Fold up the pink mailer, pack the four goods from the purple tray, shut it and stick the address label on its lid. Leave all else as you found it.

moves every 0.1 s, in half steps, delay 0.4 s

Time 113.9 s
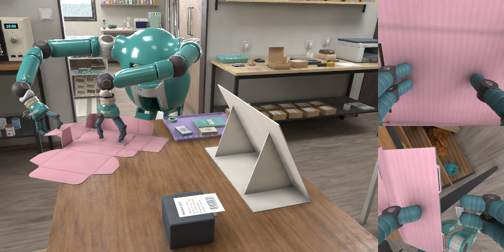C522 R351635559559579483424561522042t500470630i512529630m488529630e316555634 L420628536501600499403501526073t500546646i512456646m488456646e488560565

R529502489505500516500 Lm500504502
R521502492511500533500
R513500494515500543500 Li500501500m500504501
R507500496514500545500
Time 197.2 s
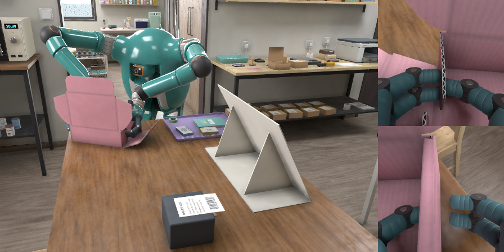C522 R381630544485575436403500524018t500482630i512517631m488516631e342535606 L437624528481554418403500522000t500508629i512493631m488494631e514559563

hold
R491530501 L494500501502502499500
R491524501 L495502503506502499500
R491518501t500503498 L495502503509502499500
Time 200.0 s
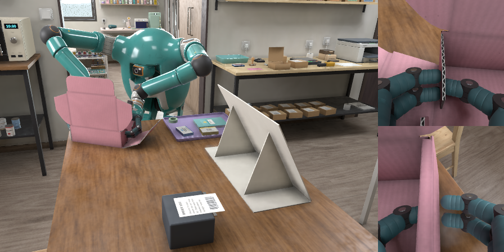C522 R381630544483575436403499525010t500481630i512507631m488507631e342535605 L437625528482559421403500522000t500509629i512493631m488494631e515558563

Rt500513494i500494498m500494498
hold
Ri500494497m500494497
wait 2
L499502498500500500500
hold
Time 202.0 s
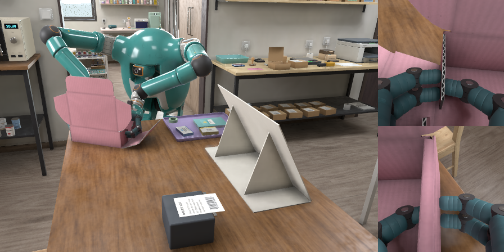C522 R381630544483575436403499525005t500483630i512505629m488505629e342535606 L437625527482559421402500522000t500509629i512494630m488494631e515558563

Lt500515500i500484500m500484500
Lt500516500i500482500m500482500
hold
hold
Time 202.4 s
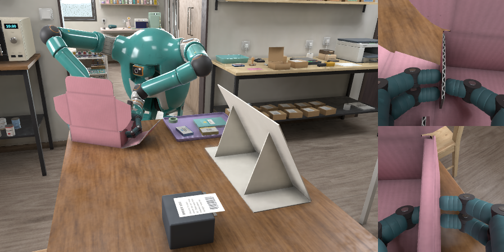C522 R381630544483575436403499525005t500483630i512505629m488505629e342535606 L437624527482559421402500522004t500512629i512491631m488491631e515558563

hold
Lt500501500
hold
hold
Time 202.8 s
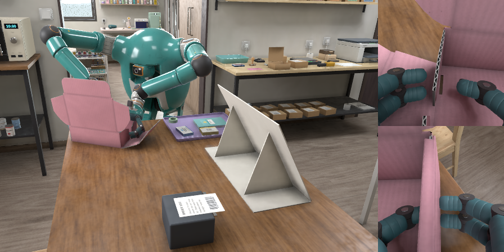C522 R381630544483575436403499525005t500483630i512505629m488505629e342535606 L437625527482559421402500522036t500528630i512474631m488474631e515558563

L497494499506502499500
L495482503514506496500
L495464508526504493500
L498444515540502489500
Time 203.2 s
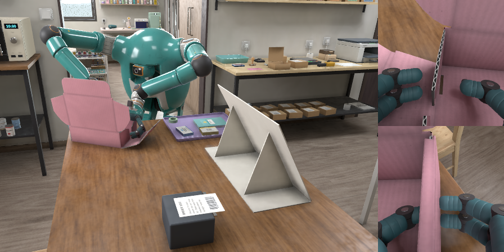C522 R381630544483575436403499525005t500483630i512505629m488505629e342535606 L437625527482559421402500522042t500530629i512471631m488471631e515558563

L499434524548496489500
L495438534548488494500
L490454537543476501500
L484472538536462508500e474480500
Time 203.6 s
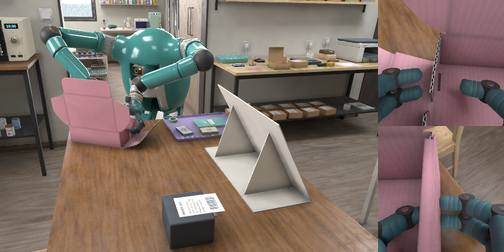C522 R381630544483575436403499525005t500483630i512505629m488505629e342535606 L437619529483570431403500524042t500530630i512471631m488471631e516553563

L481488538529454513500e473494498
L481496533523452514500e473498498
L481500530520450513500e475508497
L479502531519450512500e477506498
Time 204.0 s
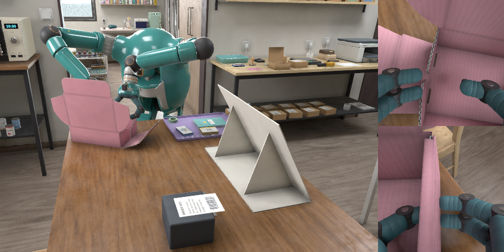C522 R381630544483575436403499525005t500483630i512505629m488505629e342535605 L436608536489588454401495515042t500530630i512471631m488471631e515541564

L479502531517450513500
L478504530516450514500
L478506530515448512500
L477506528512448509500
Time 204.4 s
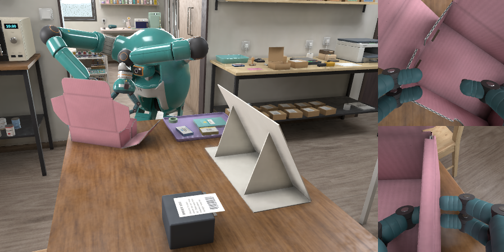C522 R381630544483575436403499525005t500483630i512505629m488505629e342535606 L431606546494595469405485473042t500530630i512471631m488471631e510540564

L475506527511448510500
L473508528511446510500
L475510525510446508500
L475514525510446508500
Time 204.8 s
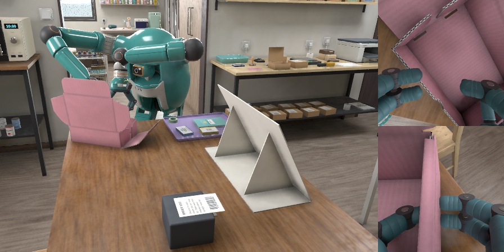C522 R381630544483575436403499525005t500483630i512505629m488505629e342535605 L427607552495597477421482441042t500530630i512471631m488471631e505542563

L478524521507456507500
L485540509506472506500
L492552498504486502500
L495554491501494502500e493524500
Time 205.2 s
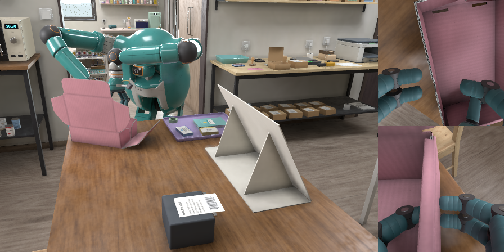C522 R381630544483575436403499525005t500483630i512505629m488505629e342535605 L421609559497599483457483411042t500530630i512471631m488471631e498544563

L496542493
L500520496
hold
hold
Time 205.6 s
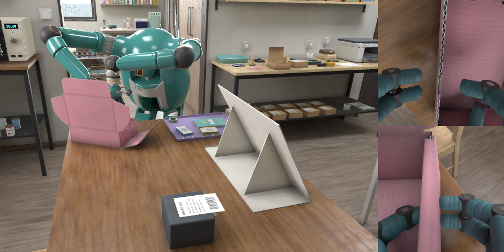C522 R381630544483575436403499525005t500483630i512505629m488505629e342535605 L419618561497599486475486404042t500530630i512471631m488471631e495550563

hold
hold
hold
L500498500
hold
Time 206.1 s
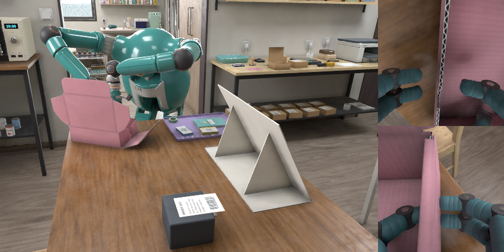C522 R381630544483575436403499525005t500483630i512505629m488505629e342535606 L418622560496599486475485404042t500530630i512471631m488471631e494552563

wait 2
L499468498
L501436497500504500500
L507428496500518500500
L515440493500536500500
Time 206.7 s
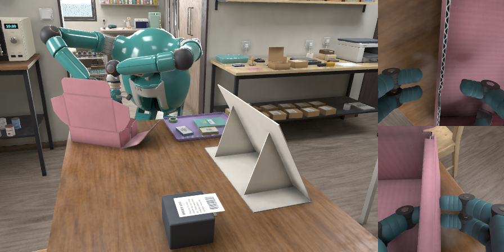C522 R381630544483575436403499525005t500483630i512505629m488505629e342535606 L418621560496599486475485404042t500530630i512471631m488471631e495552563

L523456491500552500500
L526474489500560500500
L526484489498564501500
L526488489497566502500
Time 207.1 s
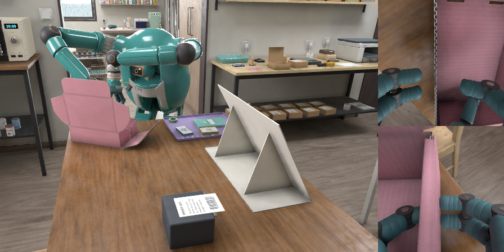C522 R381630544483575436403499525005t500483630i512505629m488505629e342535605 L419610560495599486470485406042t500530630i512471631m488471631e496546563

L526488489497566502500
L526488489497566502500
L527488490495566503500
L526488489493564504500
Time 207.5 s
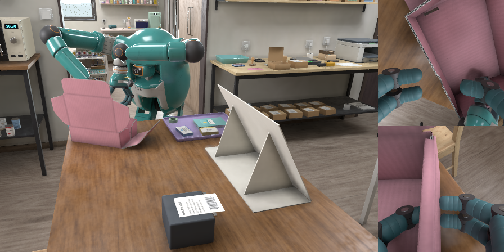C522 R381630544483575436403499525005t500483630i512505629m488505629e342535605 L425603558488599489429483432042t500530630i512471631m488471631e506544563

L528488488491566505500e545496508
L526490489491566505500
L525490487490564506500
L526494484490564506500
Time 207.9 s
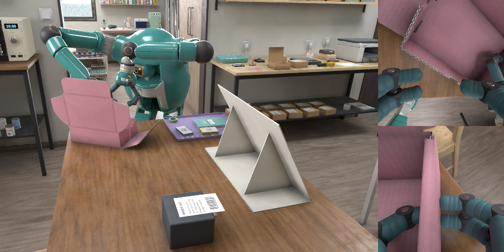C522 R381630544483575436403499525005t500483630i512505629m488505629e342535605 L431600556481598493406480474042t500530630i512471631m488471631e515544564

L524498483488564507500
L521502480486564508500
L520506478486562508500
L521508477485564509500
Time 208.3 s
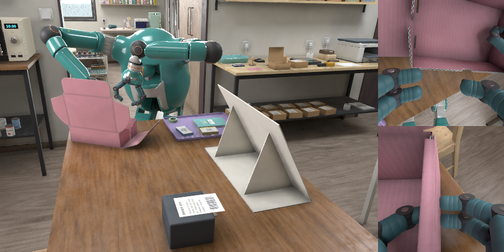C522 R381630544483575436403499525005t500483630i512505629m488505629e342535606 L436597554474597497406475523042t500530630i512471631m488471631e525545566

L521510477483564511500
L523512476483564511500
L520510476481562512500
L520512476480560513500
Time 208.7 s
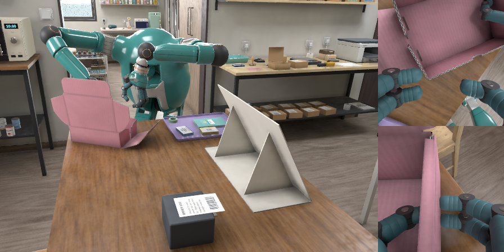C522 R381630544483575436403499525005t500483630i512505629m488505629e342535606 L441598550468595502429475566042t500530630i512471631m488471631e532548567

L520512476480560513500e522512510
L520512476480562513500
L519510477478562514500
L520510478481556514500
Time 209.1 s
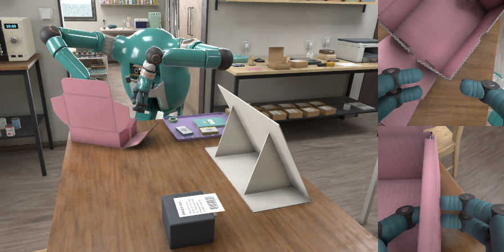C522 R381630544483575436403499525005t500483630i512505629m488505629e342535606 L445599546462592505465480591042t500530630i512471631m488471631e537552569

L512508485488534507500
L503504493495512503500
hold
L500500500500500500500
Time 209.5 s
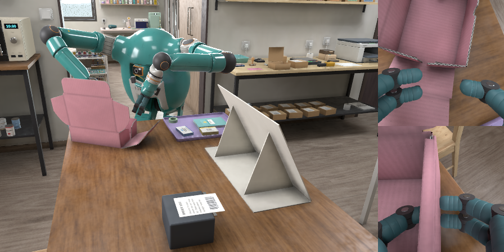C522 R381630544483575436403499525005t500483630i512505629m488505629e342535606 L450602541455589510516497599042t500530630i512471631m488471631e541556571

Lt500501500i500499500m500499500
Lt500510505i500490505m500490505
Lt500533510i500466511m500466511
Lt500556503i500442504m500442504
Lt500557493i500439493m500439493
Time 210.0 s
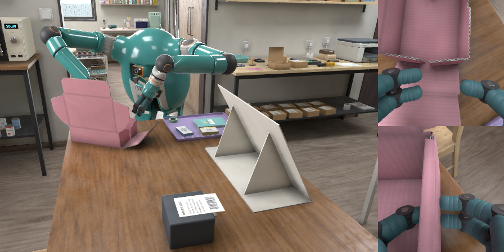C522 R381630544483575436403499525005t500484630i512505629m488505629e342535605 L451602540454588512526501597042t500530630i512471631m488471631e542557572

Lt500540488i500460488m500460488
Lt500521489i500481490m500480490
Lt500509494i500492495m500492495
Lm500496497
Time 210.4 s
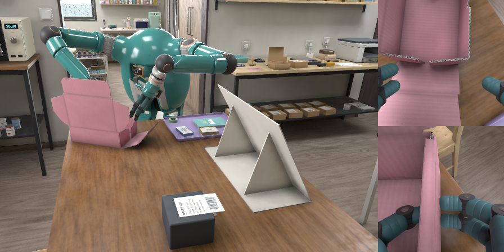C522 R381630544483575436403499525005t500483630i512505629m488505629e342535605 L451602540454588512526501597101t500559640i512441642m488441642e542557572

L499506498
L494530499501500506500
L488558500505500511500
L488570500504500514500
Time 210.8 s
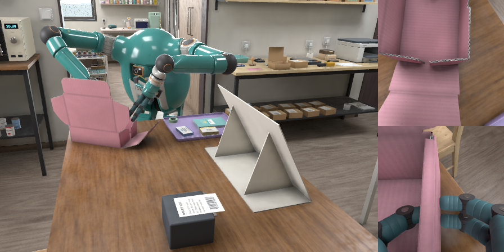C522 R381630544483575436403499525005t500483630i512505629m488505629e342535605 L451602540454588512526501597126t500601626i512399630m488398629e542557572

L488568500505500516500
L483558496504500518500
L479548489505500520500
L478538483506500522500
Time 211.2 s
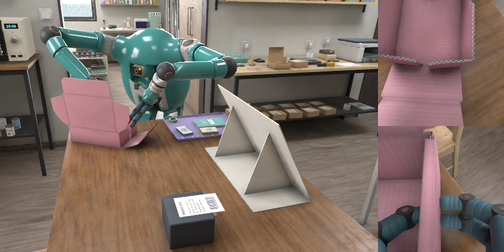C522 R381630544483575436403499525005t500484630i512505629m488505629e342535605 L450610540450585513526500597126t500601626i512397629m488399629e542561572

L476532480506500522500
L476520480506500522500
L473510484506500522500
L473502491505500520500
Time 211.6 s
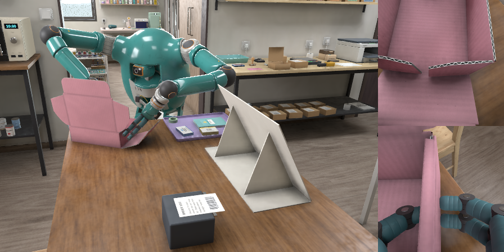C522 R381630544483575436403499525005t500484630i512505629m488505629e342535605 L446622539438577517526500596126t500601626i512398629m488399629e542572574

L475494497504500518500
L484496501503500512500
hold
hold
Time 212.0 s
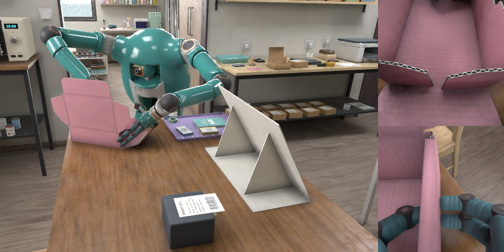C522 R381630544483575436403499525005t500484630i512505629m488505629e342535605 L441625535428566520527500596126t500601626i512398629m488399629e538581574

hold
Lt500492508i500510506m500510506
Lt500488510i500514508m500513508
Lt500488510i500512507m500513508
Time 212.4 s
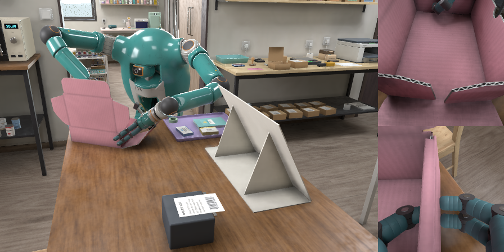C522 R381630544483575436403499525005t500484630i512505629m488505629e342535605 L437624535422559521527501596126t500601626i512398629m488399629e536584575

Lt500487510i500497498m500512508
Lt500489508m500511508
Lt500499500i500504502m500501500
Lt500496501i500510506m500504501
Lt500492503i500514507m500510503
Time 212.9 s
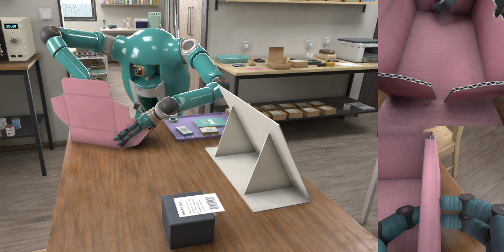C522 R381630544483575436403499525005t500484630i512505629m488505629e342535605 L437624535422559521526501596126t500590635i512408635m488411637e536584575

Lt500490504i500510505m500510504
Lt500489505i500510505m500511505
Lt500490505i500506504
L498502501t500492504m500510505
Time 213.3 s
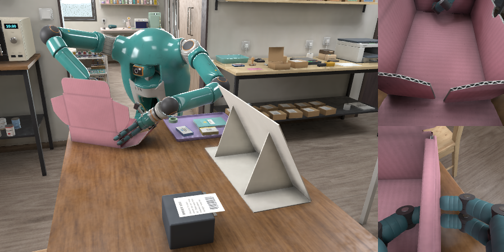C522 R381630544483575436403499525005t500484630i512505629m488505629e342535606 L437624535422559521527501596126t500588637i512407634m488414639e536584575

hold
Lm500511505
hold
hold
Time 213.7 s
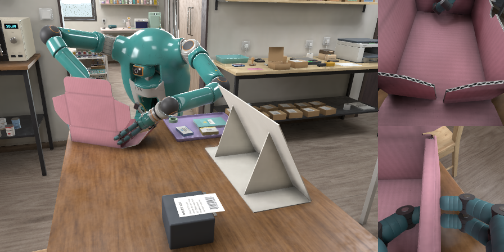C522 R381630544483575436403499525005t500484630i512505629m488505629e342535605 L437624535422558521526501596126t500583639i512412637m488417640e537584575

R496520500
R496524500
R496528500 Lt500492504m500512505
R496532500
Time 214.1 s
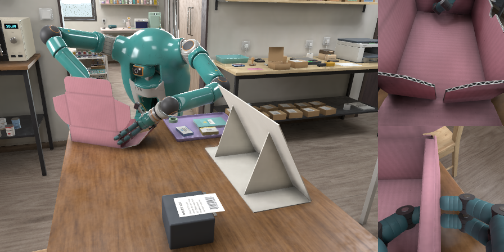C522 R381630544483575436403499525005t500484630i512505629m488505629e342535605 L438624535422558521526501597126t500583639i512412637m488417641e537584575

Lm500513505
Lm500513506
Lm500514506
hold
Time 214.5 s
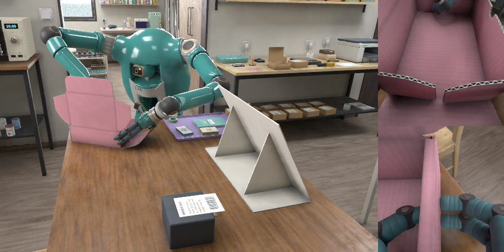C522 R381630544483574435403499525005t500484630i512505629m488505629e342535606 L438624535422559521526501597126t500583640i512413638m488417641e537584575

hold
L498502497
hold
L499502498500500500500
Lt500491504i500502501m500515506
L498502497
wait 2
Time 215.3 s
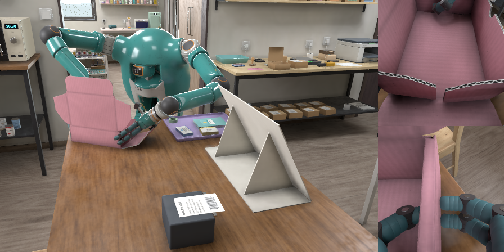C522 R381630544483575436403500525005t500484630i512506629m488505629e342535606 L438624535422559521526501596126t500583640i512414638m488418641e537584575

hold
Lt500494503i500501500m500510504
Lt500498501i500501500m500503501
Lt500501499i500499499m500499499
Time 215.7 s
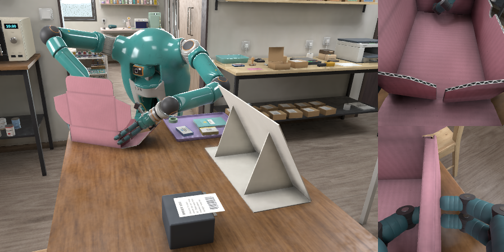C522 R381630544483575436403500525005t500484630i512506629m488505629e342535606 L438624535422558520526501597126t500583640i512414638m488418641e537584575

Lt500502498i500497498m500498498
Lt500503498i500496498m500497498
Lt500505496i500494497m500495496
Lt500512491i500490495m500486492
Lt500512492
Lt500509494
Li500498498m500496497
Lt500502498i500499499
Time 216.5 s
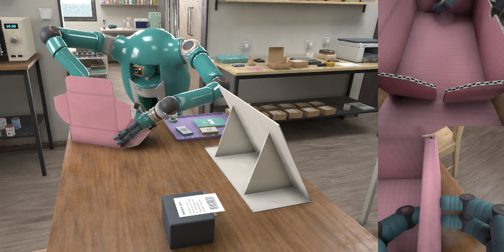C522 R381630544483575436403500525005t500484630i512506629m488505629e342535606 L438623535422558521526501596126t500586637i512410636m488415639e537584575

hold
L503504498501500497500
L516506499498500485500
L530502503493500474500
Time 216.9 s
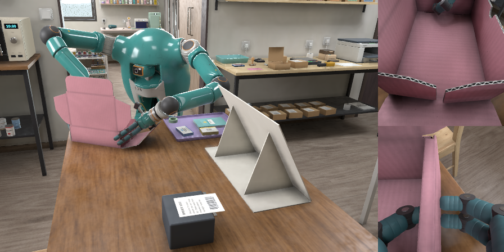C522 R381630544483575436403500525005t500484630i512506629m488505629e342535606 L438623535422559521526501596126t500598629i512402632m488402632e537584575

L539484514490500469500
L542466526491500466500
L541444521491500463500
L541426510491500463500
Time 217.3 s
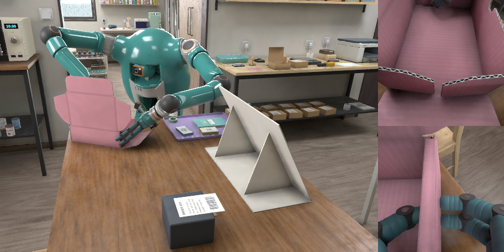C522 R381630544483575436403500525005t500484630i512506629m488505629e342535606 L439624535424562520526501596126t500599628i512402631m488402631e537582575

L541414498491500466500
L536420494494500471500
L522452494497500483500
hold
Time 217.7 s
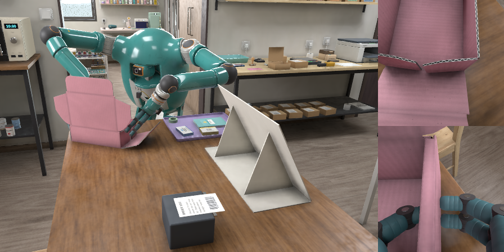C522 R381630544483575436403500525005t500484630i512506629m488505629e342535606 L449617540442580515526501597126t500599628i512402631m488402631e543569574

L500504496502502499500
hold
L498502497
hold
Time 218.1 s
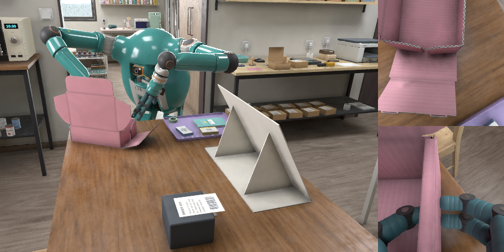C522 R381630544483575436403500525005t500484630i512506629m488505629e342535606 L457601540460591509526501597126t500599628i512402631m488402631e544556573

hold
hold
L497504495
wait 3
Lt500499502i500501501m500500501
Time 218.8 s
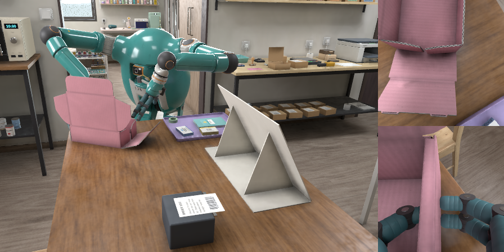C522 R381630544483575436403500525005t500484630i512506629m488505629e342535606 L457601540460591510527501596126t500599628i512402631m488402631e543556572

Lt500493507i500507506m500507506
Lt500484513i500516511m500516511
Lt500479515i500522514m500522514
Lt500482512i500519511m500519511
Lt500489506m500512506
hold
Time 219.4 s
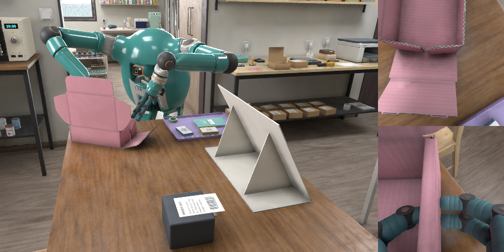C522 R381630544483575436403500525005t500484630i512506629m488505629e342535606 L456602539460591510527501596126t500598630i512403632m488402632e543556572

hold
L502502496502498499500t500499500i500502500m500501500
L511498491505484497500t500491500i500510500m500509500
L521494485507470496500t500488500i500512500m500512500
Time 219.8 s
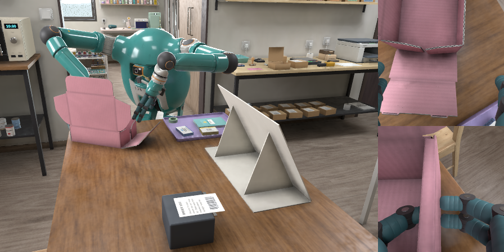C522 R381630544483575436403500525005t500484630i512506629m488505629e342535606 L456602539460591510527501596126t500577645i512424646m488424646e543556572

L527492483509466495500t500489500i500511500m500511500
L529494482510466494500t500491500i500511500m500511500e514482508
L528494480510464494500t500493500i500511500m500511500e515480509
L528494480511464495500t500494500i500511500m500511500
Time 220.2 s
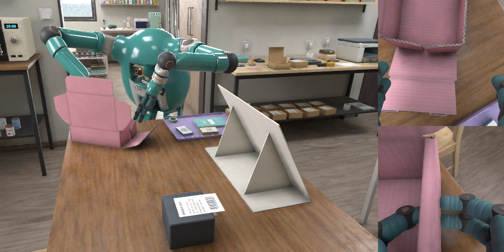C522 R381630544483575436403500525005t500484630i512506629m488505629e342535606 L458601539461591510522499598126t500573646i512429647m488429647e544556573

L528494480511464495500t500494500i500511500m500511500
L529498482510462494500t500494500i500511497m500511497
L528500480509462495500t500493500i500511493m500511493
L528504480510462496500t500492500i500512487m500512487
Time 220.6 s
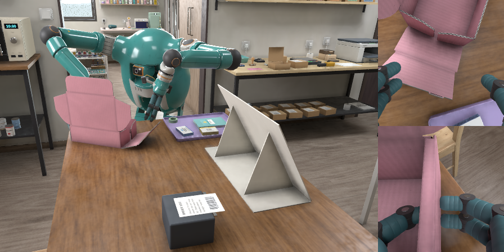C522 R381630544483575436403500525005t500484630i512506629m488505629e342535606 L464599536462592506495492600098t500559646i512444647m488444647e547553574

L528508480510460496500t500491497i500512486m500512486
L528510480510460496500t500491494i500509490m500509490
L525514480510460496500t500491490i500503495m500503495
L523516481510462496500t500490488i500501499m500502499
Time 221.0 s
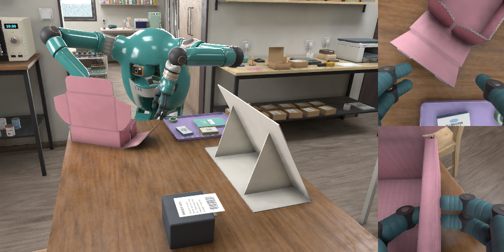C522 R381630544483575436403500525005t500484630i512506629m488505629e342535606 L470598532464593502467485593077t500552646i512458644m488458644e550550576

L523520481510462496500t500488492i500502499m500502499
L522522482508464497500t500488500i500508498m500508498
L522522482508464497500t500502501i500501500m500500501
L522524482508462497500t500502497m500498501
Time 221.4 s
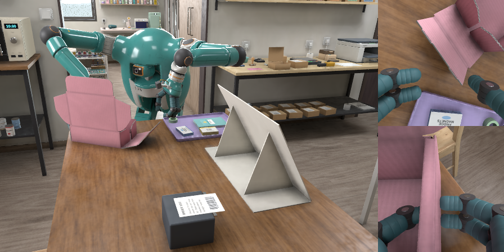C522 R381630544483575436403500525005t500484630i512506629m488505629e342535606 L477600528466594499441480578053t500541640i512470631m488470631e552550578

L523532481508460497500t500502495i500496501
L524542478508458497500t500499497i500499500m500499500e504504502
L517564482507466500500t500494498i500506498m500506497e504516502
L505582490507478503500t500500499i500499501m500499500e499528498
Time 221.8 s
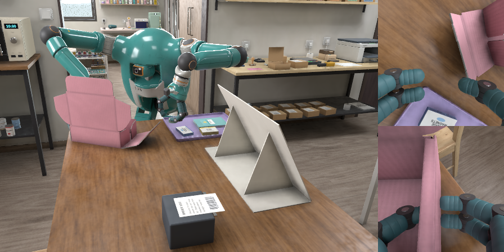C522 R381630544483575436403500525005t500484630i512506629m488505629e342535606 L482604525469595496421477557037t500529635i512475629m488475630e554551579

L479576504508492509500t500500499m500499500
R494532501 L453554515511500517500i500496501
L432524523513502529500
L422502527517504539500
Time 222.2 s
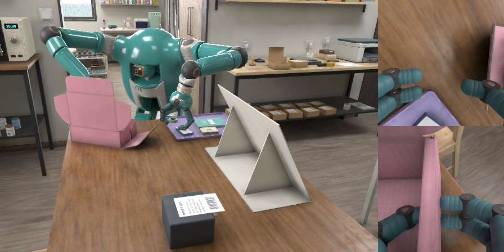C522 R381630544483575436403500525005t500484630i512506629m488505629e342535606 L487613521472596493408475530041t500530630i512473630m488472630e554553580

L424494526520504544500
L429494525519504547500
L429496525517504546500
L429494525515502543500
